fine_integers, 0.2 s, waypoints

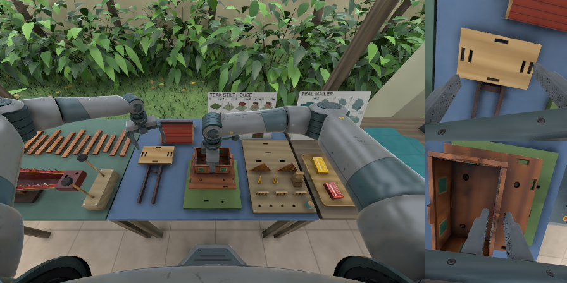R 500 1 933, 0 0 -100, -100 1 0, 26. L 660 331 901, 0 0 -100, 34 -94 0, 128. Base. Head 0 50. Camera 134 2 1551, 64 0 -77, 0 -100 0
49991,121,93291,22114,-22312,-30,2638,66004,33145,90103,-30901,-5486,38,12800,0,0,0,-4,8720

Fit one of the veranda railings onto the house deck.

48590,-1883,98712,22107,-22370,-53,2638,66004,33151,90103,-30895,-5483,35,12800,-14,-71,-3,-4,8716
